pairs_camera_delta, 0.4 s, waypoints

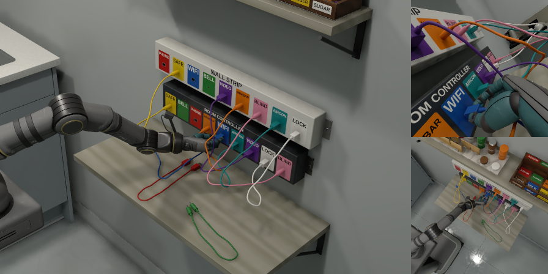R 36 1 1812, 71 -24 66, 69 42 -58, 3, tips 10 30 103, 14 52 105, 6 37 54. Base. Camera 1139, 3 -83 -55

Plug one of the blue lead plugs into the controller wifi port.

position x=-1 y=+2 z=+0 rotation rx=+0.1 ry=-0.2 rz=-0.1 grip=+15 thumb thumb_x=+3 thumb_y=-12 thumb_z=+1 index index_x=-2 index_y=+8 index_z=+0 middle middle_x=-1 middle_y=+0 middle_z=+11 | base forward=+0 left=+0 turn_left=+0.0
